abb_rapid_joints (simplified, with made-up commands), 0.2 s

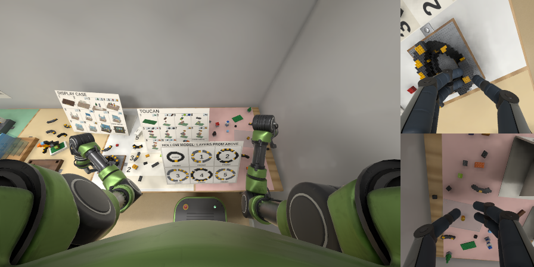R joints 8 1 121 -38 -103 -126, 451 -341 161, 0 0 -100, -21 98 0, 23, tips 0 -21 146, 12 19 147, -12 19 147. L joints 48 14 88 -40 -105 -91, 342 604 59, 1 -1 -100, -83 56 -2, 16, tips 0 18 146, 12 -16 147, -12 -14 147. Torso joints 664. Base. Head 0 59. Camera 101 1 854, 51 0 -86, 0 -100 0
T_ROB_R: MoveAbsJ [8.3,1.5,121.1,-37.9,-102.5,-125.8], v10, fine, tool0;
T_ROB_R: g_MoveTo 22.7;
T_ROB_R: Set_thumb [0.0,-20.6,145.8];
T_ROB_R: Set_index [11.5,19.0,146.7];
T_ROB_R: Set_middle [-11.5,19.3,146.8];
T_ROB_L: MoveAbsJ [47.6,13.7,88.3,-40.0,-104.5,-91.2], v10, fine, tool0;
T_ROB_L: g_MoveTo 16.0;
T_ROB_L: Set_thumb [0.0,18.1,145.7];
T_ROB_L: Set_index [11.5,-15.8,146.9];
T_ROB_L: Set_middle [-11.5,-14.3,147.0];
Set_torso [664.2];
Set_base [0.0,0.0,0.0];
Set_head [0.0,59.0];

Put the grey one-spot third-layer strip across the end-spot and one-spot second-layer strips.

T_ROB_R: g_MoveTo 22.8;
T_ROB_R: Set_thumb [0.0,-20.9,145.8];
T_ROB_R: Set_index [11.5,19.4,147.0];
T_ROB_R: Set_middle [-11.5,19.7,147.3];
T_ROB_L: MoveAbsJ [47.6,13.6,88.2,-40.0,-104.4,-91.1], v10, fine, tool0;
T_ROB_L: g_MoveTo 19.5;
T_ROB_L: Set_thumb [0.0,20.4,145.9];
T_ROB_L: Set_index [11.5,-18.0,147.0];
T_ROB_L: Set_middle [-11.5,-16.6,147.1];
